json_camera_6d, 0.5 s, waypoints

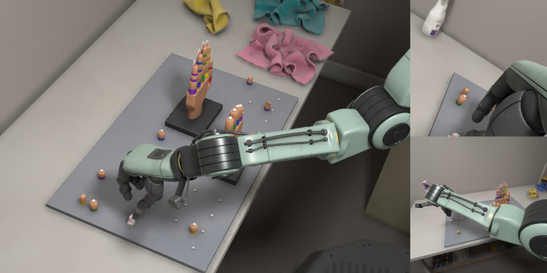R -142 126 1396, -25 65 72, -80 -55 22, 5, tips 19 39 149, 21 73 150, 8 53 90, -13 49 80. Base. Camera 1154, 10 -72 -69
{"arm": {"position": [-0.142, 0.126, 1.396], "rotation": [-0.541, 0.522, -0.659, -0.804, -0.550, 0.224], "gripper": 0.005, "thumb": [0.019, 0.039, 0.149], "index": [0.021, 0.073, 0.150], "middle": [0.008, 0.053, 0.090], "ring": [-0.013, 0.049, 0.080]}, "base": [0.000, 0.000, 0.000]}

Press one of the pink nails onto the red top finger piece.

{"arm": {"position": [-0.151, 0.143, 1.404], "rotation": [-0.541, 0.516, -0.665, -0.801, -0.556, 0.220], "gripper": 0.004, "thumb": [0.019, 0.039, 0.149], "index": [0.021, 0.073, 0.150], "middle": [0.007, 0.053, 0.090], "ring": [-0.013, 0.049, 0.080]}, "base": [0.000, 0.000, 0.000]}
